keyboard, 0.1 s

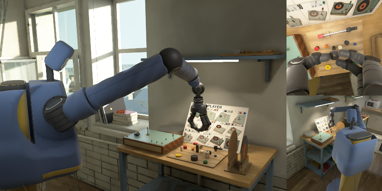R 332 475 1575, 1 100 0, 60 -1 -80, 17, tips 0 -22 159, 15 20 160, -15 15 160. Base. Camera 623, 0 15 99, 100 3 0

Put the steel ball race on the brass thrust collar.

> a24 w14 x15
